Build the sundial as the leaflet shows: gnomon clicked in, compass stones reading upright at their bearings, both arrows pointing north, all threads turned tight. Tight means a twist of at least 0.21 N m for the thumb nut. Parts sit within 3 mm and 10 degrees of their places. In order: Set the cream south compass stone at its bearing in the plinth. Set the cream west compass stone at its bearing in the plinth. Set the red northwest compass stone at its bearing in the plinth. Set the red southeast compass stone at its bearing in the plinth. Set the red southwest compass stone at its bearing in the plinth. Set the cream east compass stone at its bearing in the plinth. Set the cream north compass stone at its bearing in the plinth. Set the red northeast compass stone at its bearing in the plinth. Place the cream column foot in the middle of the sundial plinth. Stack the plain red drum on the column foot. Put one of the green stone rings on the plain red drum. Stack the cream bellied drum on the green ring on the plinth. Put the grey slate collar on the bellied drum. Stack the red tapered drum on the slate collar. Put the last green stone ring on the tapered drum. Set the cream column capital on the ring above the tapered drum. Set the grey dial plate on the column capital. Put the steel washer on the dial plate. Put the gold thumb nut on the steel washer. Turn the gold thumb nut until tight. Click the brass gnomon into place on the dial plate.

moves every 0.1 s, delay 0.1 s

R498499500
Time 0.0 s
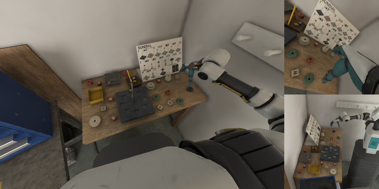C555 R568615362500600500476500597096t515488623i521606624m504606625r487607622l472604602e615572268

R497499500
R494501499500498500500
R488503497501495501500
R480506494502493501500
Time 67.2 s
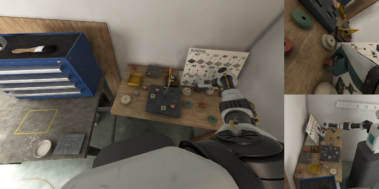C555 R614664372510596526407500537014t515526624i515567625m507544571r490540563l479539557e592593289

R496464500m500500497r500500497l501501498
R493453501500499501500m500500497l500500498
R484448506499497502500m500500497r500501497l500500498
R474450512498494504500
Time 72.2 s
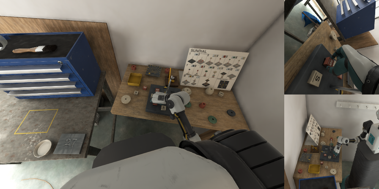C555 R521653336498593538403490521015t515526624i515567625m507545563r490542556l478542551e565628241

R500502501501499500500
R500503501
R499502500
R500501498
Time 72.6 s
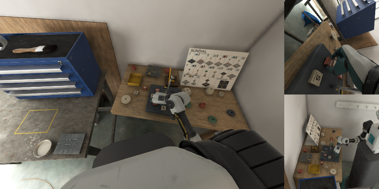C555 R522655337498592539403489520015t515526624i515567625m507545563r490542556l478542551e565628241

R500500497499500499500
R500499499494500497500
R498500502491500495500
R497501504492500494500
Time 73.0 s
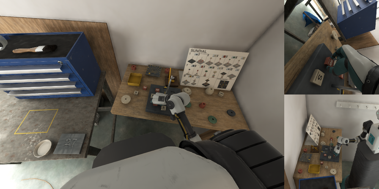C555 R522655336500594534402493520014t515527624i515568625m507545563r490542556l478542551e563629244

R497502503494500496500
R498503502497500498500
R498503501
R499502500
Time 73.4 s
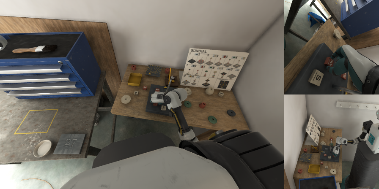C555 R522656336505596528402499520015t515527624i515568625m507545563r490542556l478542551e559630247

hold
hold
Rt501512498i502487497
R499503500t500502500i500498500
R499502500t500498500i500502500
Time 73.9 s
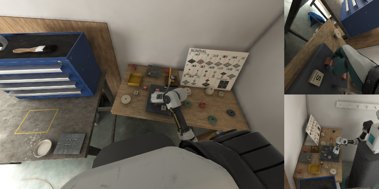C555 R522656337505596528402499521015t514526624i515568626m507545563r490542556l478542551e558630247

R500500500t500496500i500503500
R501491500500503500500t500492500i500507500m500500502r500499501l500499501
R503479498500508500500t501491500i501507500m500499506r500499504l500500503
R510472496499518500500t501495500i501504500l500499504
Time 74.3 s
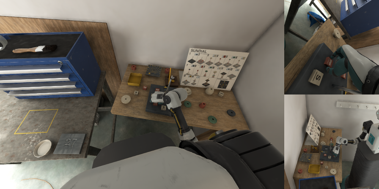C555 R522653336506596528403499525025t514519624i515575626m507544565r490541558l478541552e559630246

R518473493498527501500m499500506r500499507l501498506
R524479491498534501500i500499500m499500506
R526485491498537502500r500499504l500500502
R527490491497538502500r500500502l500500502
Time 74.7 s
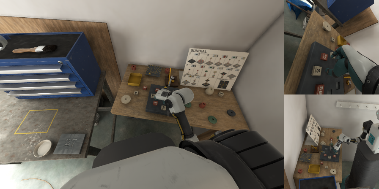C555 R530645333514597522419499558027t515517624i515576626m506544572r490540564l479540558e561629242

R527491492498538502500m500500501
R528491491498538501500l501499502
R528491491498537502500
R528495491499533502500
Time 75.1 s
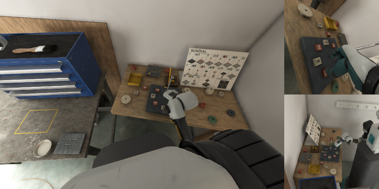C555 R544641329518598508465499594027t515517624i515576626m506544574r490540566l479539560e559629234

R526501492499527501500
R519509494499518500500
R510513497500510500500
R503510499500504500500
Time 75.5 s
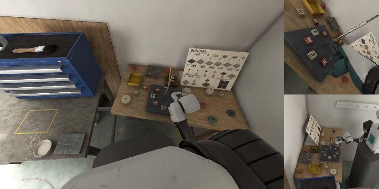C555 R551643326518598502491499600027t515517624i515576626m506544574r490540566l479539560e562628231

R499503500
hold
hold
hold
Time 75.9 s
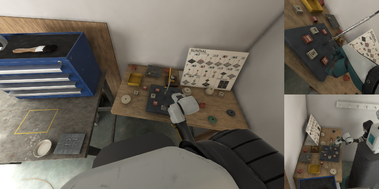C555 R552645326518598502493499600027t515517624i515576626m506544574r490540566l479539560e562627229

B500497502
B501488506
B503475512
B504464518
B505458522
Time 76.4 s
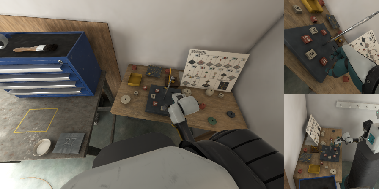C555 R553645327519598503493499600027t515517624i515576626m506544574r490540566l479539560e568627232

B505457522
B505460520
B503469516
B502481510
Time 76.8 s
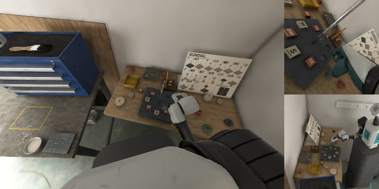C555 R551646326518598502493499600027t515517624i515576626m506544574r490540566l479539560e561627230

hold
hold
hold
hold
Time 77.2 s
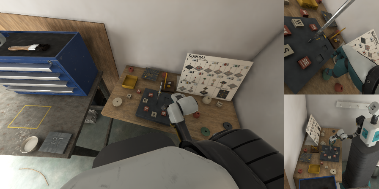C555 R551645326518598502493499600027t515517624i515576626m506544574r490540566l479539560e559628229

hold
hold
hold
hold
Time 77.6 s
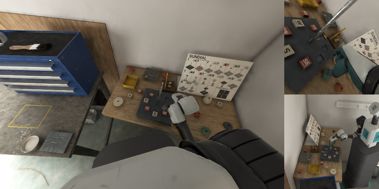C555 R552645326518598502493499600027t515517624i515576626m506544574r490540566l479539560e562627229

hold
R506494504
R517491510500501500500
R534490519500510501500
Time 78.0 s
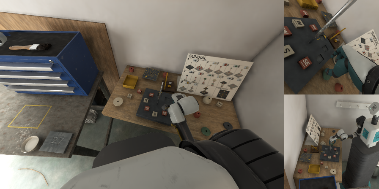C555 R553645326518598502493499600027t515517624i515576626m506544574r490540566l479539560e565627230

R545492526500520502500
R551493529500529502500
R549495528500534502500
R546495525501537502500
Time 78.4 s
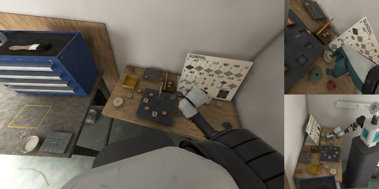C555 R569642335516599498516500599027t515517624i515576626m506544574r490540566l479539560e593612242

R544496521502538502500
R543497516502538502500
R543497513502538502500
R543497509502538501500
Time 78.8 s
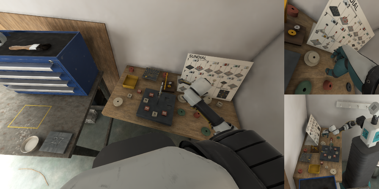C555 R588641343510599492563500578027t515517624i515576626m506544574r490540566l479539560e598607253

R542497506502538501500
R542497502503538501500
R542497500503538500500
R542497496503537500500
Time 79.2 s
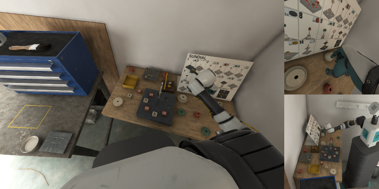C555 R607640346502600493596500529027t515517624i515576626m506544574r490540566l479539560e598603264

R543497494503537500500
R545498491503537499500
R546501490502538499500
R548508489502537499500
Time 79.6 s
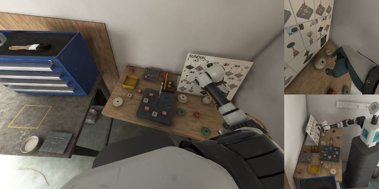C555 R625640344499600496597500477027t515517624i515576626m506544574r490540566l479539560e600599271

R548515489503536499500
R539526490502530498500
R527533492501522498500
R513531495501512498500
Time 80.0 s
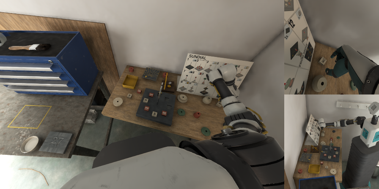C555 R643648340499600499576501436027t515517624i515576626m506544574r490540566l479539560e593599281

R504522498
R499511499500500499500
R498503499
hold
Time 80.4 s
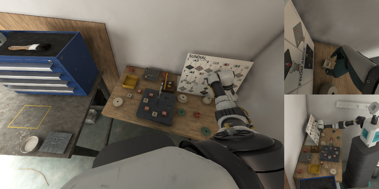C555 R646656339500600500572500430027t515517624i515576626m506544574r490540566l479539560e590600284

hold
hold
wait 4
R499497498
R499497497
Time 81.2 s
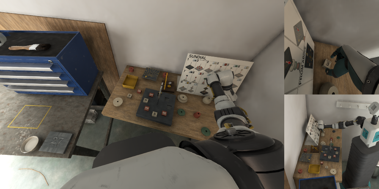C555 R646657339500600500572500431027t515517624i515576626m506544574r490540566l479539560e590600284

hold
hold
hold
R498505498
R498512497
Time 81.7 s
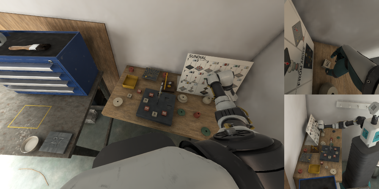C555 R646656339500600500572500431027t515517624i515576626m506544574r490540566l479539560e590600283

R498516497
R499513498
R499508498
hold
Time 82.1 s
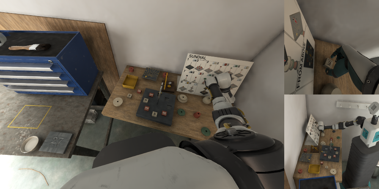C555 R646663338500600500572500431027t515517624i515576626m506544574r490540566l479539560e588602285

hold
hold
Rt500505500i500494500
hold
Ri500494500
